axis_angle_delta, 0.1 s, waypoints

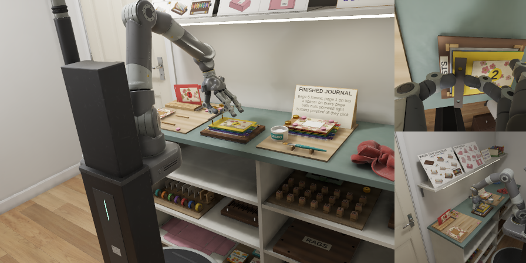R 533 -7 899, 0 -21 -98, -1 -98 21, 12, tips 0 -20 158, 30 100 173, 0 16 160, -30 100 174. Base. Camera -722 -909 1435, 71 60 -37, 61 -79 -11

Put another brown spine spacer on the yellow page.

position: 0.1 0.0 -1.5; rotation: 0.33 -0.32 -0.89 0.9; gripper: 0.0; thumb: 0.0 0.3 -0.1; index: 0.0 0.0 0.0; middle: 0.0 -0.4 -0.2; ring: 0.0 0.0 0.0
base: 0.0 0.0 -0.1
